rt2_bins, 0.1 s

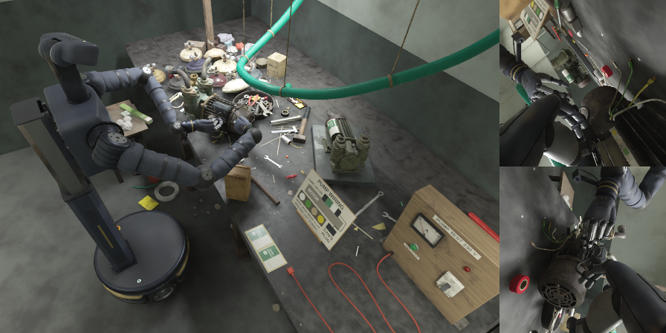R 691 -94 909, 71 46 -53, -50 86 8, 56, tips 15 11 124, 24 82 126, 7 82 125, -10 41 66, -22 39 60. L 609 47 890, 93 36 -7, -36 93 6, 12, tips 15 -27 124, 20 -59 125, 5 -51 123, -10 -43 55, -22 -42 51. Base. Camera 33 -1117 1932, 37 57 -73, 83 -55 0

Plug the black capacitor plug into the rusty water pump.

0 123 138 129 122 128 131 105 128 128 128 128 128 128 128 128 128 128 128 128 128 128 128 128 128 128 128 128 128 255 127 128 128 128 128 128 129 127 129 128 128 128 128 128 128 128 128 128
